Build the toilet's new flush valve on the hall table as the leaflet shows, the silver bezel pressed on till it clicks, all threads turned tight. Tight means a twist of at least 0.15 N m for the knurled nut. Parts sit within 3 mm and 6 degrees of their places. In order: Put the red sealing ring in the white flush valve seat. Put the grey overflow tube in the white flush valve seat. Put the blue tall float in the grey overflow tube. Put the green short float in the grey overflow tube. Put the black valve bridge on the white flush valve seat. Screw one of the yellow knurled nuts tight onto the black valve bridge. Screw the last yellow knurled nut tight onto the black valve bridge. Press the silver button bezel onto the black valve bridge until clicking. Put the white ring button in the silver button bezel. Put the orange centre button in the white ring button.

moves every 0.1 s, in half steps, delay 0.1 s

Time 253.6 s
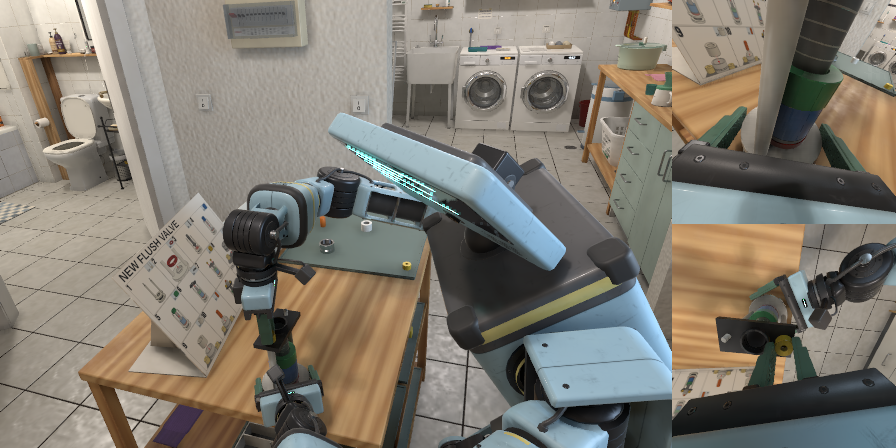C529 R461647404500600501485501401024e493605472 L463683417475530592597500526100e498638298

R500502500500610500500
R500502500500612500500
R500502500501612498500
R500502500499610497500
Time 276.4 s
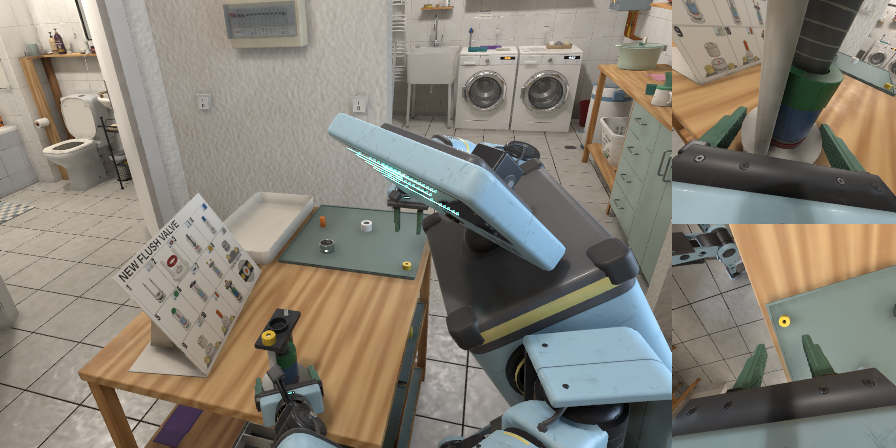C529 R542667525501600499406501533049e618619537 L463683417475530592597500526100e498638298

R499556497e503504499
R498544499e499506502
R500530500e497502501
R500514500
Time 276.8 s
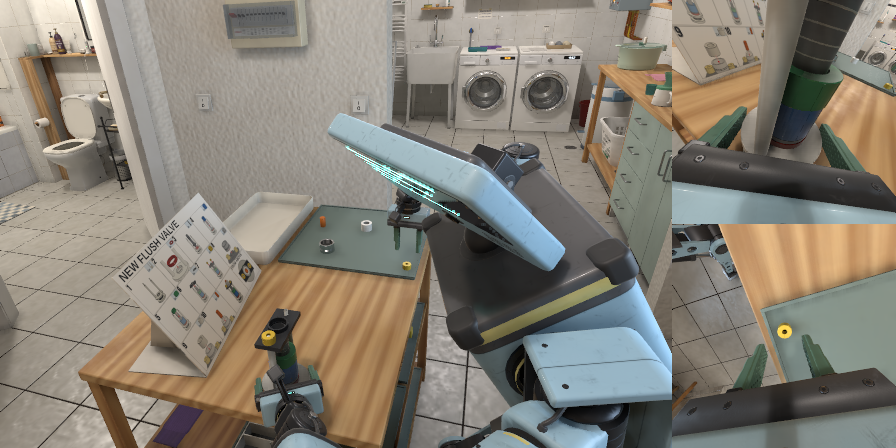C529 R542679524500600499406501533049e617619537 L463683417475530592597500526100e498638298

R500504500
hold
hold
R500514500500500500492
R500528500
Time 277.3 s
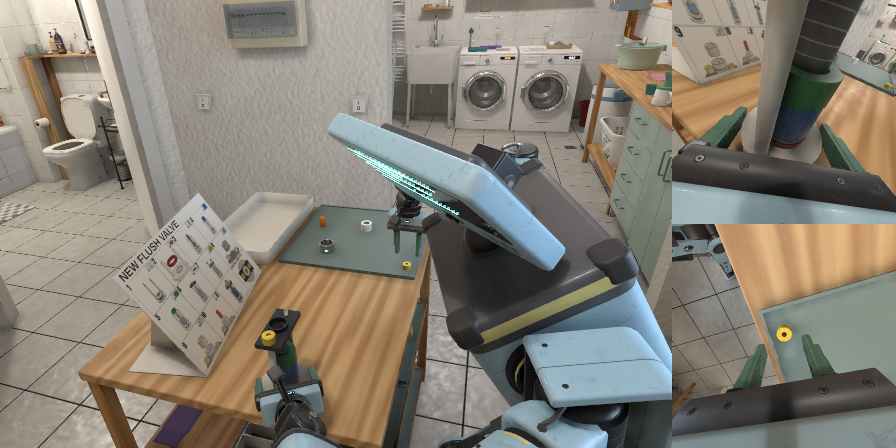C529 R542681524500600500406500533049e617619537 L463683417475530592597500526100e498638298

R500534500
R498532499
R498528499
R500524500e496506502
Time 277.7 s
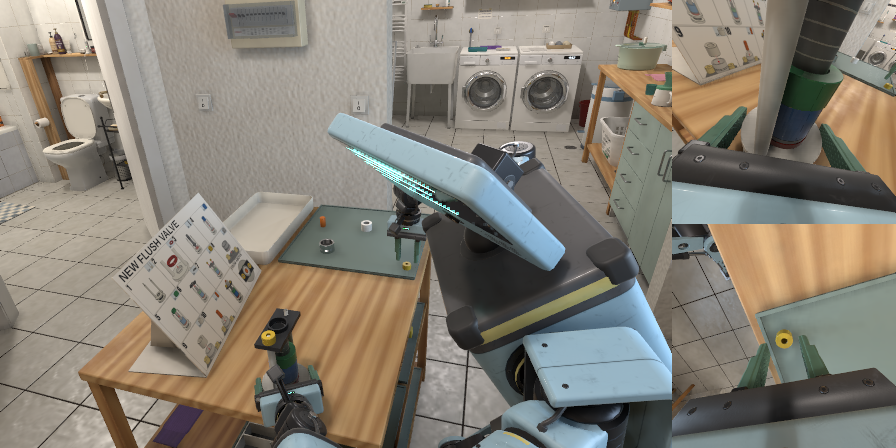C529 R542688524500600499406501533041e616618538 L463683417475530592597500526100e498638298

R500518500
R500512500
hold
R500502500
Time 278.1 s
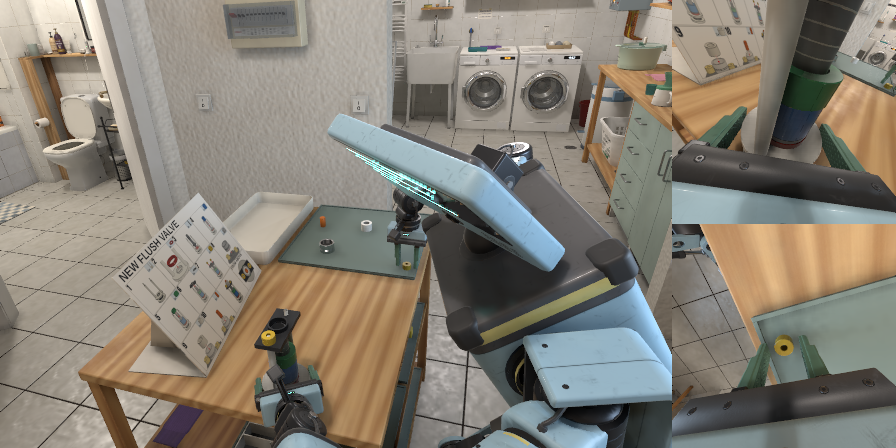C529 R542691524500600499406500533041e615619538 L463683417475530592597500526100e498638298

hold
hold
R500500500502500501472
hold
hold
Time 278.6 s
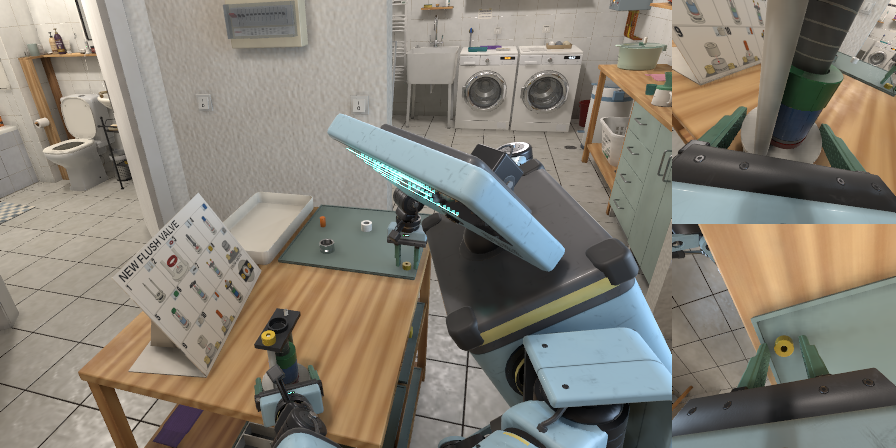C529 R542691524500600500406500533029e615619538 L463683417475530592597500526100e498638298

hold
hold
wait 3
R500484500 L500506500
R500464500 L500510500
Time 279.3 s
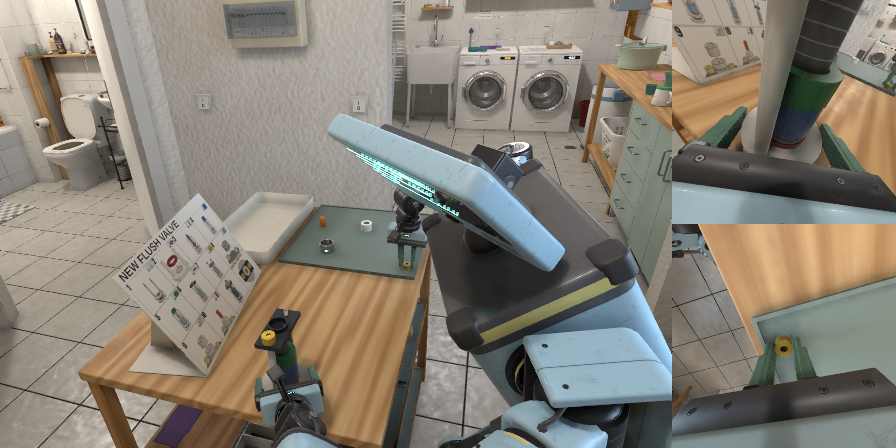C529 R542691524500600500406500533023e616619538 L463683417475530592597500526100e498638298

R501448498
R498438496501498498500e506504499
R488426485501490498500e488510509
R477418469498480499500e464508520
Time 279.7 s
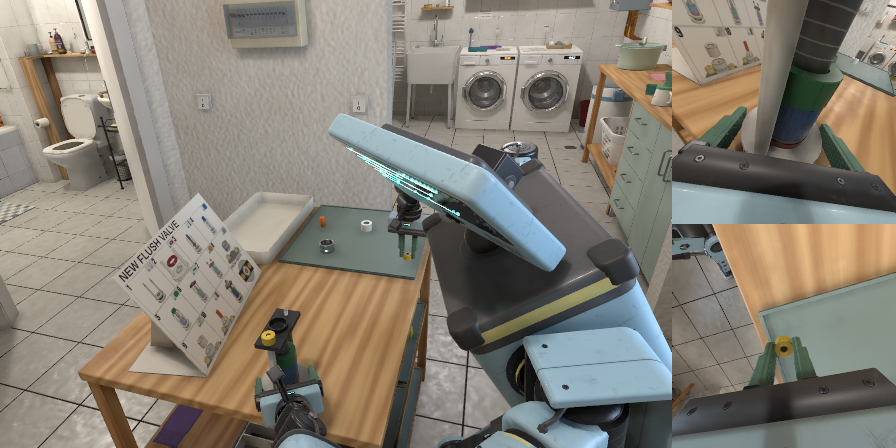C529 R541679523500600501405500532023e616619538 L463683417475530592597500526100e498639297

R465424455498472499500e442506533
R458436446500466500500e420508538
R456446442500462500500e404510537
R454450441498462499500
